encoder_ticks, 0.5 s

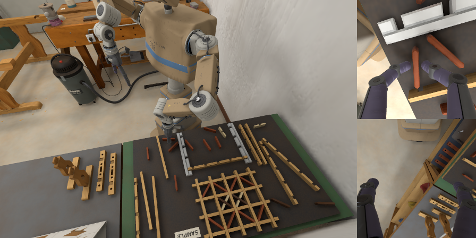R joints 131 -7 -110 89 -65 41 98, 346 -24 338, 0 0 -100, 0 100 0, 126, tips 0 -74 146, 0 74 147. L joints 76 46 -108 111 -66 -20 20, 300 299 41, 0 -1 -100, 67 74 0, 17, tips 0 17 145, 0 -17 146. Torso joints 581. Base. Camera 562 733 881, -37 -48 -79, -76 65 -4
3543,1972,793,3064,1314,2512,3163,126,0,-74,146,0,74,147,2911,2574,815,3314,1302,1823,2276,17,0,17,145,0,-17,146,581,0,0,2048

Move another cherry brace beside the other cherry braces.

3543,1972,794,3065,1314,2512,3163,126,0,-74,146,0,74,147,2927,2579,822,3334,1282,1833,2294,22,0,19,145,0,-19,146,581,0,0,2048
